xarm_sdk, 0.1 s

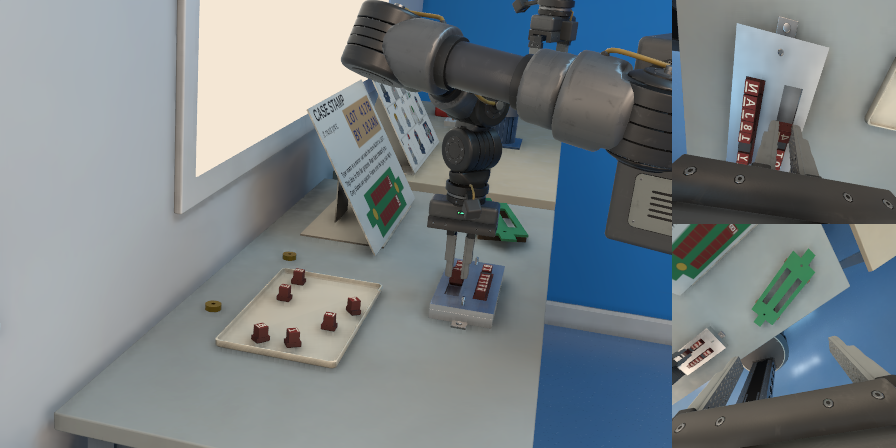R 466 -342 332, 0 0 -100, 0 -100 0, 110. L 402 59 51, 0 0 -100, 93 37 0, 15. Camera -222 1287 561, 55 -77 -31, -80 -60 7
right.set_servo_cartesian([465.8, -341.5, 332.4, -180.0, 0.0, 0.0])
right.set_gripper_position(850)
left.set_servo_cartesian([401.8, 58.7, 51.4, -179.8, 0.2, 111.8])
left.set_gripper_position(116)

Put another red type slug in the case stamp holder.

right.set_servo_cartesian([465.8, -341.6, 332.4, -180.0, 0.0, 0.0])
left.set_servo_cartesian([403.5, 56.0, 47.2, -179.8, 0.2, 111.8])
left.set_gripper_position(78)
